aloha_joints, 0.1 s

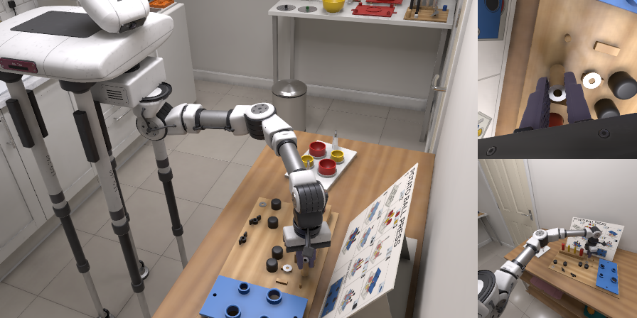R joints -9 98 94 68 81 89 1, 814 -267 55, -1 0 -100, -87 -50 1, 18. Torso joints 606. Base. Camera 1005 -1051 967, -34 74 -58, 92 38 -6
[-0.157, 1.702, 1.649, 1.187, 1.415, 1.556, 0.026, 0.16, 0.606, 0.000, 0.000, 0.000]

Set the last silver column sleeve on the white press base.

[-0.154, 1.743, 1.623, 1.173, 1.388, 1.598, 0.033, 0.08, 0.607, 0.000, 0.000, 0.000]
